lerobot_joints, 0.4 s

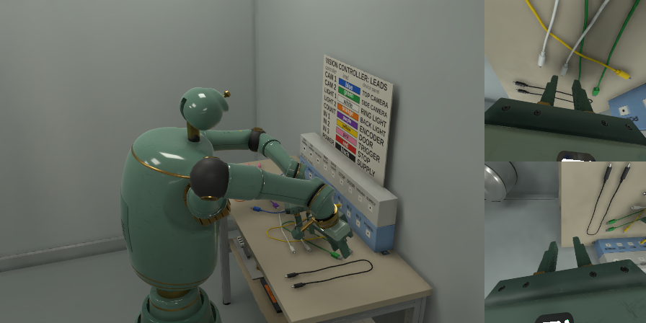R joints 32 132 -28 127 135 -47 10, 409 -429 1017, 41 10 -91, -24 97 0, 31. L joints 95 13 -93 99 100 -71 23, 462 -91 861, 5 -43 -90, 99 12 -1, 29. Torso joints 238. Base. Camera -136 -1414 1766, 25 88 -40, 96 -28 -3
{"right_j1.pos": 31.7, "right_j2.pos": 131.7, "right_j3.pos": -28.5, "right_j4.pos": 127.1, "right_j5.pos": 134.6, "right_j6.pos": -47.0, "right_j7.pos": 10.2, "right_grip.pos": 28, "left_j1.pos": 94.6, "left_j2.pos": 13.0, "left_j3.pos": -93.4, "left_j4.pos": 98.6, "left_j5.pos": 100.2, "left_j6.pos": -71.1, "left_j7.pos": 23.4, "left_grip.pos": 26, "t1.pos": 238.5, "forward.pos": 0.0, "left.pos": 0.0, "turn_left.pos": 0.0}

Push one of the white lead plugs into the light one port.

{"right_j1.pos": 31.8, "right_j2.pos": 131.7, "right_j3.pos": -28.5, "right_j4.pos": 127.1, "right_j5.pos": 134.6, "right_j6.pos": -47.1, "right_j7.pos": 10.1, "right_grip.pos": 28, "left_j1.pos": 91.5, "left_j2.pos": 10.5, "left_j3.pos": -93.9, "left_j4.pos": 95.6, "left_j5.pos": 97.9, "left_j6.pos": -69.5, "left_j7.pos": 20.0, "left_grip.pos": 26, "t1.pos": 238.5, "forward.pos": 0.2, "left.pos": 0.0, "turn_left.pos": 0.0}
